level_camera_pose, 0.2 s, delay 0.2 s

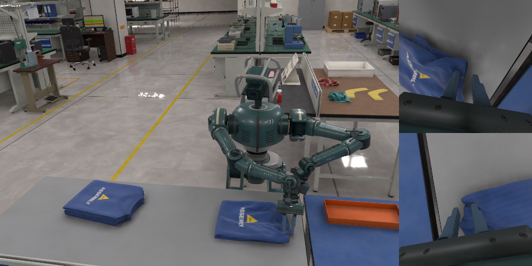R 346 1017 1192, -13 89 -43, -98 -5 19, 25. L 391 1015 1398, -41 91 -9, 91 39 -17, 25. Base. Camera 1875, -2 41 91, 100 4 0
R587754548487589457402495519025 L598754600459591491591539483025 B500500500

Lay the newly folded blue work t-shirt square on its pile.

R588741551491591459403501524025 L600740602474596491595525483025
